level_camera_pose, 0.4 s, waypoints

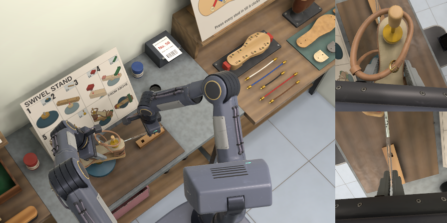R -6 1687 829, 0 100 1, -43 -1 90, 5. L -180 1664 733, 49 86 11, 22 0 -98, 51. Base. Camera 2590, 4 88 48, 100 -4 0
R499922457500600501457499590005 L455916433549586511522500402051 B500500500

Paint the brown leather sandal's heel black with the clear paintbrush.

R499922456501600500454500589000 L455916434549586511523500403032
